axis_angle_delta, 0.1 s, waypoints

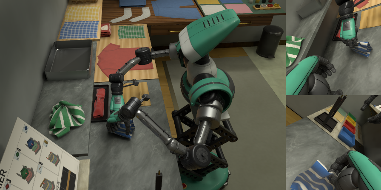R 484 89 169, 0 0 -100, 0 100 0, 0, tips 14 43 123, 21 57 125, 4 58 125, -12 53 122, -27 55 109. L 476 295 309, -8 9 -99, -69 71 12, 45, tips 15 -17 124, 21 -77 125, 4 -77 125, -13 -77 122, -28 -79 110. Base. Camera 440 1083 1210, -6 -75 -66, -100 8 0

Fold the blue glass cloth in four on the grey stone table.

right position: -0.2 -5.0 2.5; rotation: -0.50 0.06 -0.87 1.2; thumb: 0.2 1.0 -0.4; index: -0.1 -0.8 -0.3; middle: 0.0 -0.4 -0.2; ring: 0.0 0.0 0.0; little: 0.0 0.0 0.0
left position: 0.1 -0.1 0.0; gripper: 4.5; thumb: 0.0 0.0 0.0; index: 0.0 0.0 0.0; middle: 0.0 0.2 0.0; ring: 0.0 0.0 0.0; little: 0.0 0.0 0.0
base: 0.0 0.0 0.0
